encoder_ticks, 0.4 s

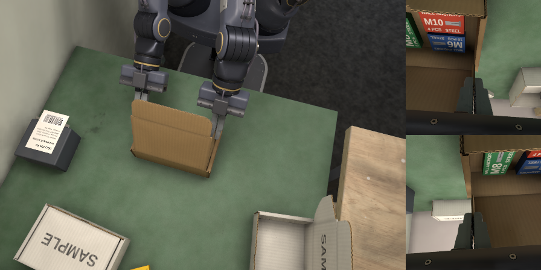R joints -52 37 -43 112 37 -11 -26, 582 -102 930, 80 3 -59, -5 100 -1, 2. L joints -67 55 -75 99 51 32 -26, 579 101 945, 59 0 -81, 1 100 1, 2. Torso joints 428. Base. Camera 843 142 1629, -34 -9 -93, -28 96 1
1452,2471,1554,3325,2468,1928,1749,2,1285,2671,1193,3170,2633,2415,1750,2,428,0,0,2048

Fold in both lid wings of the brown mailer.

1538,2508,1693,3411,2386,1635,1885,0,1295,2577,1353,3310,2756,2090,1640,0,427,0,0,2048
